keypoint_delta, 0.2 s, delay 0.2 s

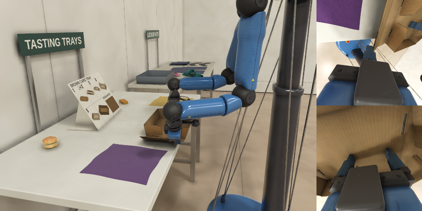R 80 516 1408, 0 100 0, 25 0 97, 94. L 76 484 1066, 14 82 56, 20 -58 79, 0. Base. Camera 531, -1 28 96, 100 2 0

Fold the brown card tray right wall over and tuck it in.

R500512500501500495503501504 L497484504506478522507482525 B500500500
